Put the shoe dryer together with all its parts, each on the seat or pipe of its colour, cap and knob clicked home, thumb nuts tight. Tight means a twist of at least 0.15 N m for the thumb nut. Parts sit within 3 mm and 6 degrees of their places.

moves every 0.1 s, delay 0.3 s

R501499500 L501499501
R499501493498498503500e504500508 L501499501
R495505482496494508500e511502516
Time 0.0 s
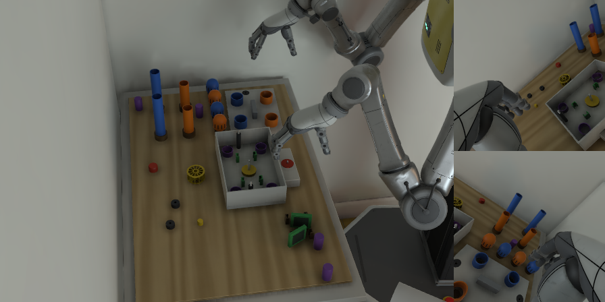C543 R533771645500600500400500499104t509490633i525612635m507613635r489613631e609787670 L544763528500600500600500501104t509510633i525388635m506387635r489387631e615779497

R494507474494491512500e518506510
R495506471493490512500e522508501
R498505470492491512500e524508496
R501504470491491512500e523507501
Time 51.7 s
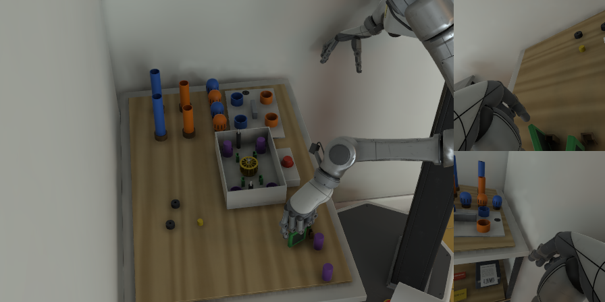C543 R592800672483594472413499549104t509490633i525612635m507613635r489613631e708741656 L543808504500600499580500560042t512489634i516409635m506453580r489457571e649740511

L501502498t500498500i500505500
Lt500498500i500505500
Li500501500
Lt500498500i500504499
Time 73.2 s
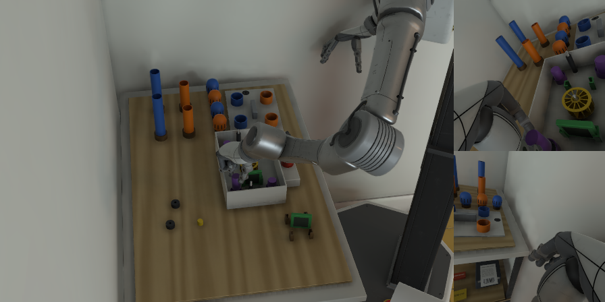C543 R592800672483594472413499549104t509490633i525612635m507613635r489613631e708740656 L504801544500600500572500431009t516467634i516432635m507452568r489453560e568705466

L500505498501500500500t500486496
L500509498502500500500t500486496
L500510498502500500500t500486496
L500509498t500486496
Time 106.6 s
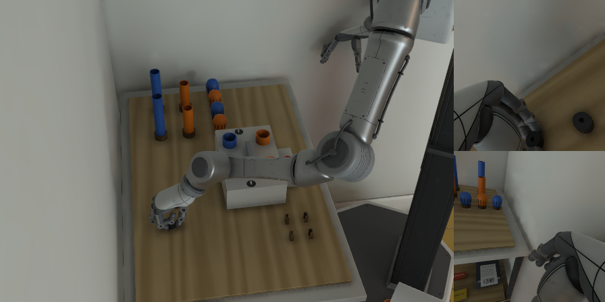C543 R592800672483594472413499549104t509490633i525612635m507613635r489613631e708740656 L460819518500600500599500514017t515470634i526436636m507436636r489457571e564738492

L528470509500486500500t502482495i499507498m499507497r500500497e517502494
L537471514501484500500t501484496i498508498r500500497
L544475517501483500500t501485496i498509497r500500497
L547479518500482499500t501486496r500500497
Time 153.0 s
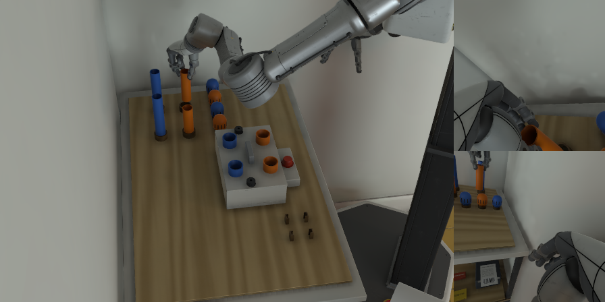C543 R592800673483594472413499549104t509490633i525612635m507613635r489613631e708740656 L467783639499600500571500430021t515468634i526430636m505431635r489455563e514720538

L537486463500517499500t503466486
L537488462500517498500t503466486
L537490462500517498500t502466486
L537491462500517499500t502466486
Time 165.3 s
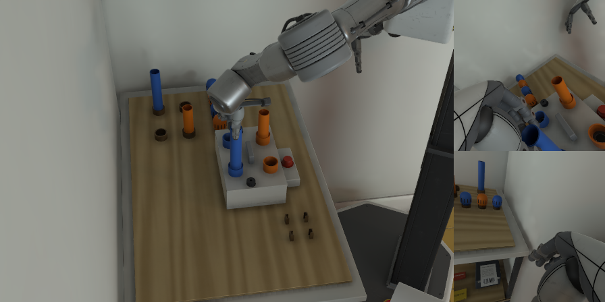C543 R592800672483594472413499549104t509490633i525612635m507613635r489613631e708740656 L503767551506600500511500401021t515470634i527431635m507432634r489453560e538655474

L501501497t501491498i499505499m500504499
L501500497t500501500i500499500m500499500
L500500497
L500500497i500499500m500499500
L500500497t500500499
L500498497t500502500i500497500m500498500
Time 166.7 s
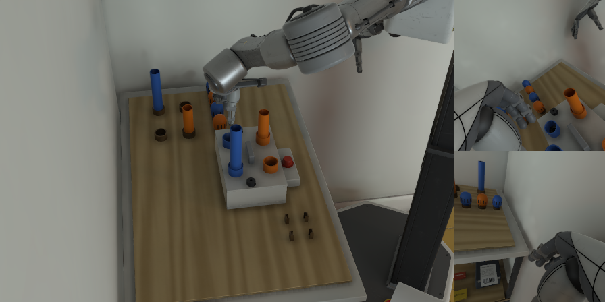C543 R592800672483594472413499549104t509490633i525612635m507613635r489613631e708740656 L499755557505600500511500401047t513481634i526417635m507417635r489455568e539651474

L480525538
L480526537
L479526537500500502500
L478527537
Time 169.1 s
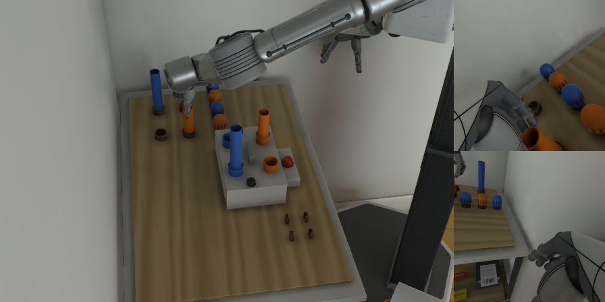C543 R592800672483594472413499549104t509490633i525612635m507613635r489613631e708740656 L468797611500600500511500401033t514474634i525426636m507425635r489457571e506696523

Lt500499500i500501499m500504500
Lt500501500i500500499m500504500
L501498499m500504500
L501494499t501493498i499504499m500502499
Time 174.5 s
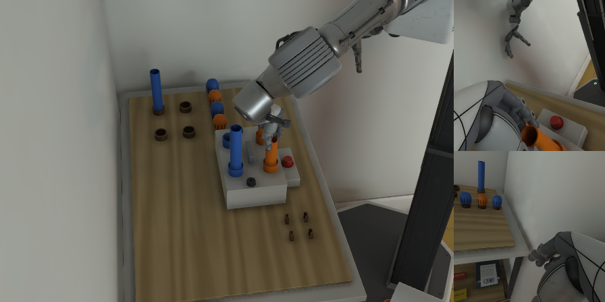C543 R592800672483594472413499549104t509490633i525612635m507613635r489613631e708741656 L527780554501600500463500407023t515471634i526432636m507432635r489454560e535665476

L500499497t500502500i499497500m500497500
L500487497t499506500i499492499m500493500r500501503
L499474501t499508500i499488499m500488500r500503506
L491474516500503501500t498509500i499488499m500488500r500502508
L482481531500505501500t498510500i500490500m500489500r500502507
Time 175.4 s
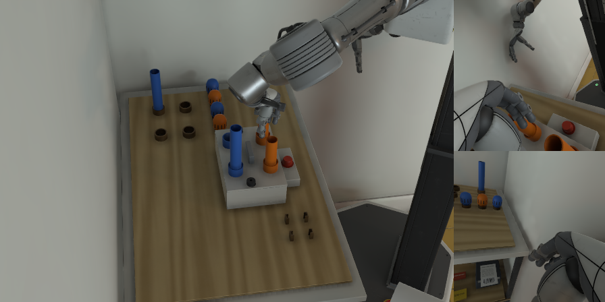C543 R592800672483594472413499549104t509490633i525612635m507613635r489613631e708741656 L523770561500600499459500409051t513482634i526416635m507415635r489457568e533662477

L474504545500506500500
L474506545501506501500
L474511545501506501500
L475517542500506501500
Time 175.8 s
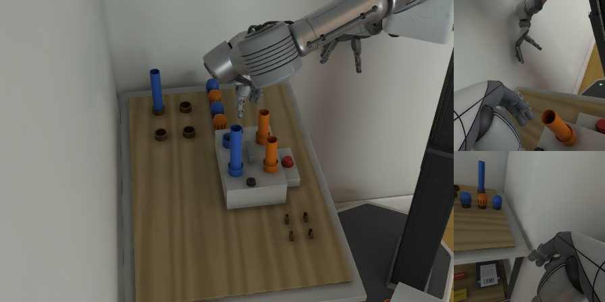C543 R592800672483594472413499549104t509490633i525612635m507613635r489613631e708741656 L511770581501600500451500413059t512487634i526412635m507412635r489457571e518670491

L477525539500506501500
L481533533501506501500e486531549
L486541524501506501500e492533544
L491543516500505501500e498534538
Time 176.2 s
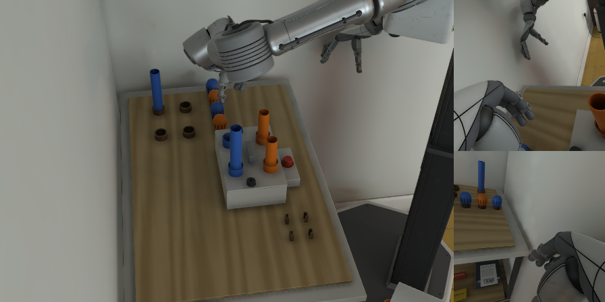C543 R592800672483594472413499549104t509490633i525612635m507613635r489613631e708740656 L499775601501600500443500418059t512487634i526412635m507412635r489457571e507681510

L496540507500504501500e502531529
L498531502501503502500e503524521
L500518499501502501500
L501505498500501501500
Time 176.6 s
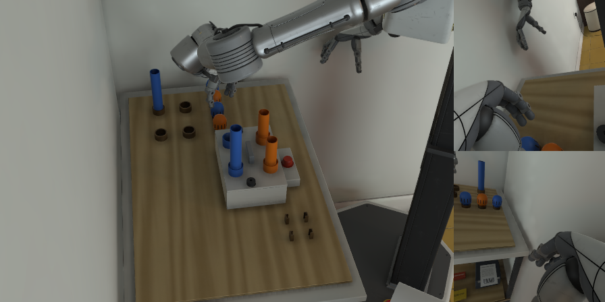C543 R592800672483594472413499549104t509490633i525612635m507613635r489613631e708740656 L493791614501600500436501423059t512487634i526412635m507412635r489457571e504695528

hold
hold
L500511499t500497500i500502500m500502500
L499523499500499501500t501494500i500505500m500505500
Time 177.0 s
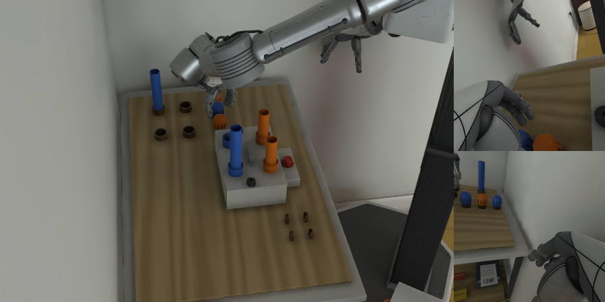C543 R592800672483594472413499549104t509490633i525612635m507613635r489613631e708740656 L492800615501600500433501426059t512487634i526412635m507412635r489457571e505701532

L500524498
L501519498t501496500i500505500m500505500
L501515499t501496500i500504500m500505500
L502511499i500504500m500505500
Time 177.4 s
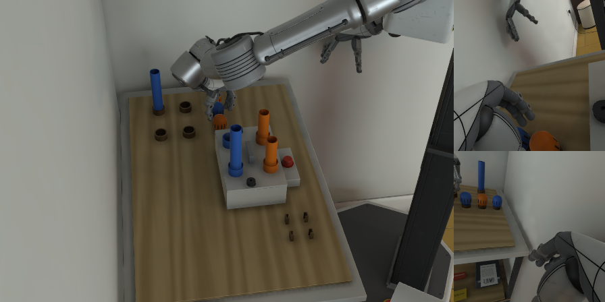C543 R592800672483594472413499549104t509490633i525612635m507613635r489613631e708740656 L492806615500600500434500425052t513483634i526415635m507415635r489457571e507706534

L501505498t500497500i500504500m500505500
Lt500497500i500504500m500505500
Lt500497500i500504500m500505500
Lt500501500m499500500
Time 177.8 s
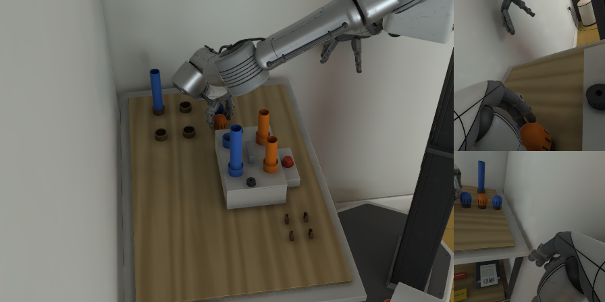C543 R592800672483594472413499549104t509490633i525612635m507613635r489613631e708740656 L492812615500600500434500425043t514479634i526419635m507420635r489457571e508709536

Li500503501m500499500
L500499499t500495499i500501500m500503499
L500495499t501484497i499506499m500509498r500500498
L501489499t501482497m499509497r500500497e495492503
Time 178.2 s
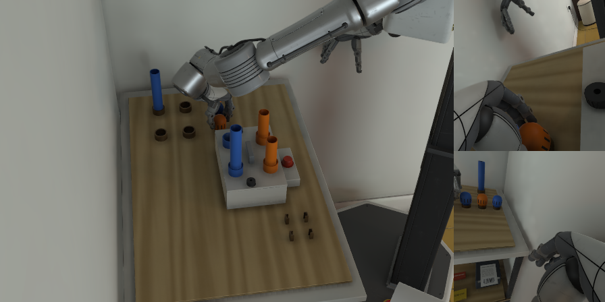C543 R592800672483594472413499549104t509490633i525612635m507613635r489613631e708740656 L492812614499600500434500425038t514478634i526423635m507424636r489457571e508710536

L501481499t501481496i499508498m499510497r500500497
L501475498t501480496i499509498r500500497
L503467495500501500500t501479495i499511497m500512496r500500497
L505460490500502500500t501477494i499512497m500513496r500500497
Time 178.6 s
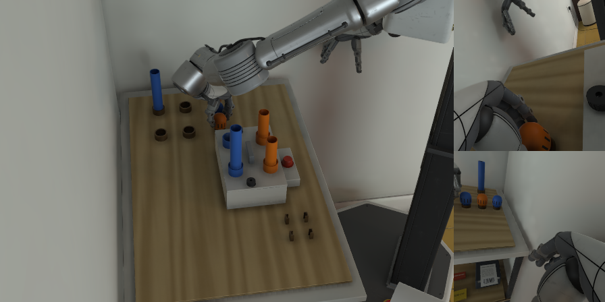C543 R592800672483594472413499549104t509490633i525612635m507613635r489613631e708740656 L492810615499600500434499425035t514476634i526424635m507425635r489456569e507708535

L511457481500502499500t502475493i498513497m500514496r500499497e495470479
L516457472500503499500t502472492i498514497m500515495r500499497e499467471
L521461464500503499500t502471491i498514496r500499497e504469466
L524467459500503499500t502471491
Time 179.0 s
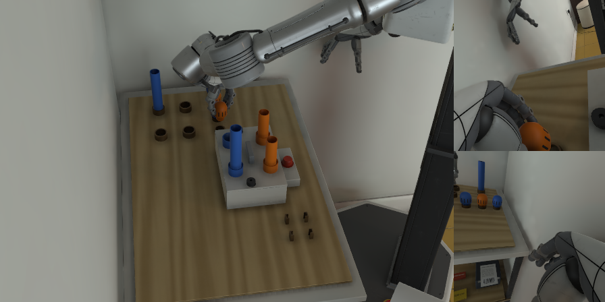C543 R592800672483594472413499549104t509490633i525612635m507613635r489613631e708740656 L493796613499600500433499426034t514475634i526425635m507425635r489456565e505698528

L526473456500503499500t502471491m499515494r500499498
L526477455500503499500t502471491
L527479454t502471491r500499499
L527480454500502499500t502471491r500499499
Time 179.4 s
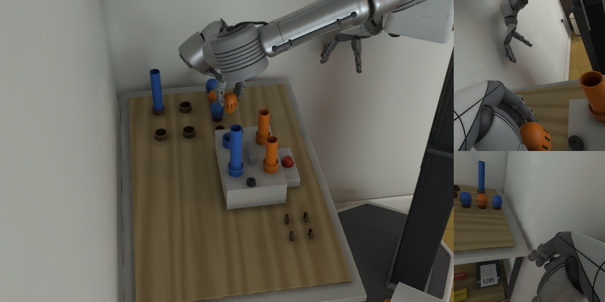C543 R592800672483594472413499549104t509490633i525612635m507613635r489613631e708740656 L501779599499600500430499429034t514475634i526425635m507425635r489455562e507683512

L528481453500503499500t502471491e522474470
L528482452500503499500t502471491
L527484454500503499500t501471491
L525488456500503498500t501471491
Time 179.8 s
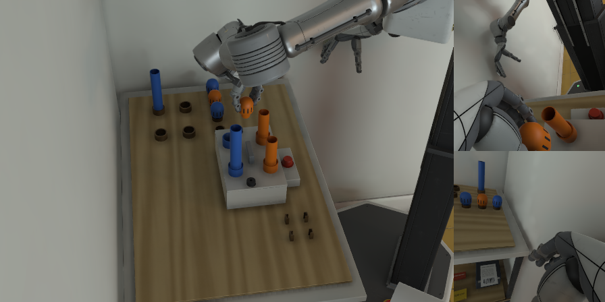C543 R592800672483594472413499549104t509490633i525612635m507613635r489613631e708740656 L512769580499600500427499431034t514475634i526425635m506426635r489454560e517672494

L520497463t501471491
L515505473499501499500t501471491
L508505485t501471491
Lt501471491
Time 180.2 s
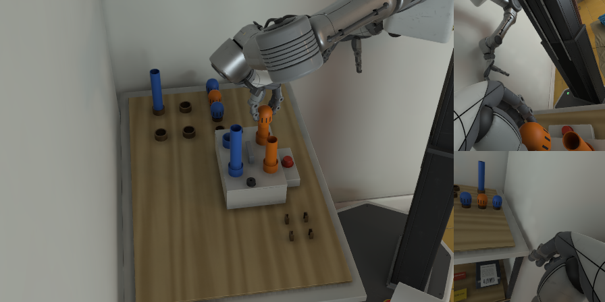C543 R592800672483594472413499549104t509490633i525612635m507613635r489613631e708740656 L524762561499600501424500435034t514475634i526425635m506426635r489454560e530660480

L500501498t501471491
Lt501471491
Lt501471491
Lt501471491
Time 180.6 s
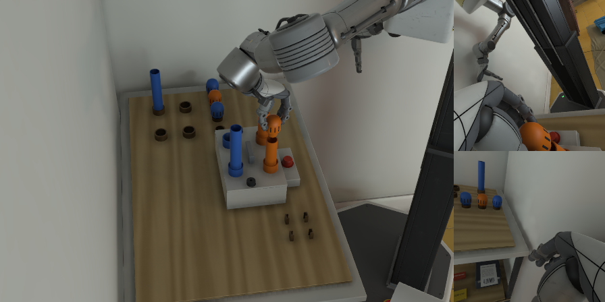C543 R592800672483594472413499549104t509490633i525612635m507613635r489613631e708740656 L527763554500600500424500435034t514475634i526425635m506426635r489454560e534658477

L501504499t501471491
L501511500500501501500t500471491
L501514500500501502500t500471491
L501512500t500471491
L501508499t500471491
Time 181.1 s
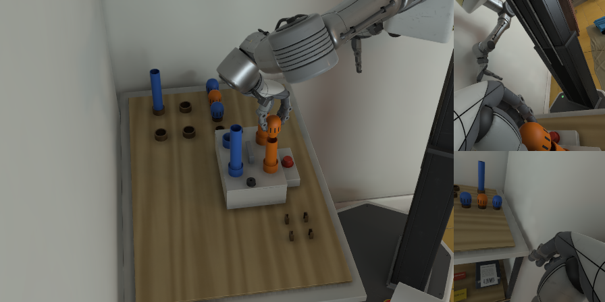C543 R592800672483594472413499549104t509490633i525612635m507613635r489613631e708740656 L528763554500600500424500435034t514475634i526425635m506426635r489454560e534659477

Lt500471491
L501501498t500471491
Lt500471491
Lt500471491i499513497
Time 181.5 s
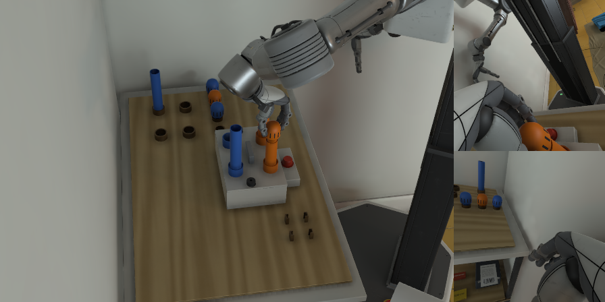C543 R592800672483594472413499549104t509490633i525612635m507613635r489613631e708740656 L528768554499600500423499436034t514475634i526425635m506426635r489454560e532662478

L501504499t502461485i498519495m500520492
L500509499500499499500t502459483i498520494m499521491
L500511499t502459483m499521491
L500511499t502459484
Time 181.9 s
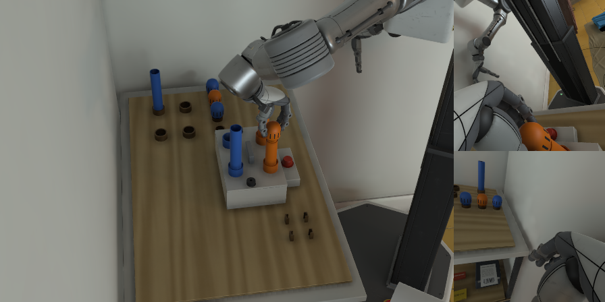C543 R592800672483594472413499549104t509490633i525612635m507613635r489613631e708740656 L528768554498600500423499436034t514475634i526425635m506426635r489454560e532662478

L501510499t502459484
L501509498t502459484
L501508498t505459483
L501505498t505458483
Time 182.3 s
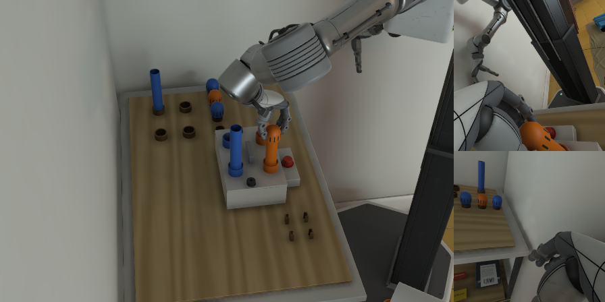C543 R592800672483594472413499549104t509490633i525612635m507613635r489613631e708740656 L527772554499600500424499435033t514474634i527425635m507426635r489454560e531665479

L501503498t505458483
Lt505458484
Lt505458484
Lt505458484
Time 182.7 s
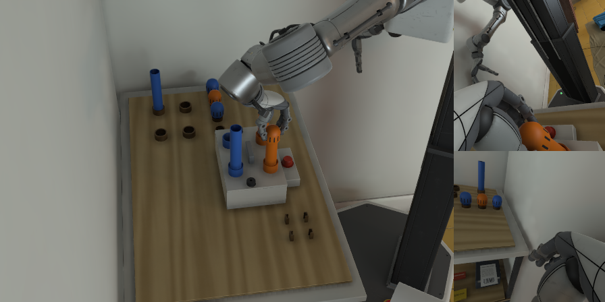C543 R592800672483594472413499549104t509490633i525612635m507613635r489613631e708740656 L528772555499600500424499435033t514475634i527426635m507426635r489454560e531665479

Lt505458483
L501503498t505458483
L500501498t505458483
Lt505458483
L500501498t505458483
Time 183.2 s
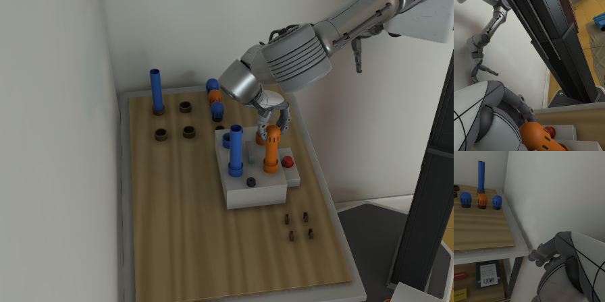C543 R592800672483594472413499549104t509490633i525612635m507613635r489613631e708740656 L527772554499600500424499435033t514475634i527426635m507426635r489454560e531665479

Lt505458483
Lt505458483
Lt505458483
Lt502478494i498510497m500511496
Lt500501500i500501500m500501500
Li500499500m500499500
hold
L500501498t500499500i500499500
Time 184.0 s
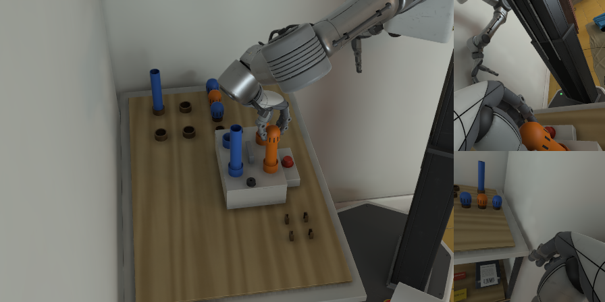C543 R592800672483594472413499549104t509490633i525612635m507613635r489613631e708740656 L527772554499600500424499435033t514475634i527425635m507426635r489454560e531665479

Lt500500499i500499500m500499500
Lt499504500i500495500m500496500r500500501
Lt499508500i499491500m500491500r500502505
Lt498509500i499489500m500488500r500503507
Lt499507500m500492500r500503507
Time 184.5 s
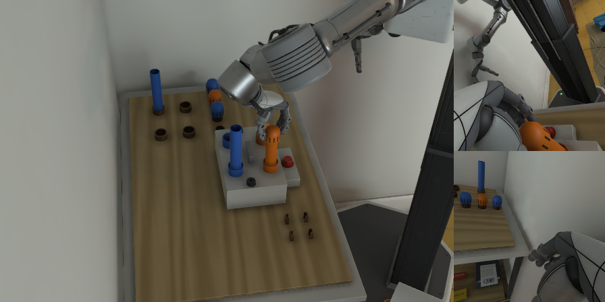C543 R592800672483594472413499549104t509490633i525612635m507613635r489613631e708740656 L527772554499600500424499435040t514478633i527422635m507422635r489454560e531665479

Li500497500r500501506
Lt500501500r500500504
hold
Lr500500501
